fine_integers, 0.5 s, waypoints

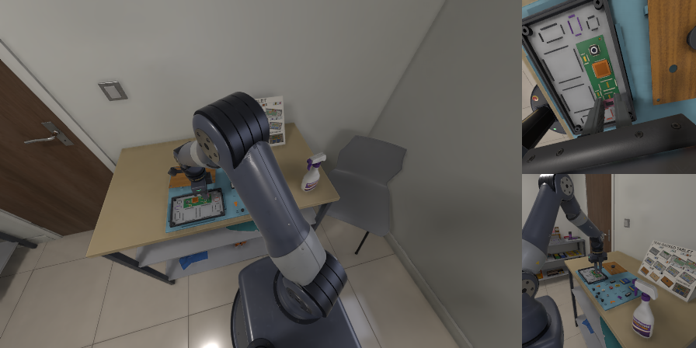R 465 256 48, 0 0 -100, 100 0 0, 18. Base. Camera 15 136 675, 61 -16 -77, -25 -97 0
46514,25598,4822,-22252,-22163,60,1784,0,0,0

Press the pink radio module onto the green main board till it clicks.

46468,25581,3253,-22235,-22266,47,951,0,-12,-3
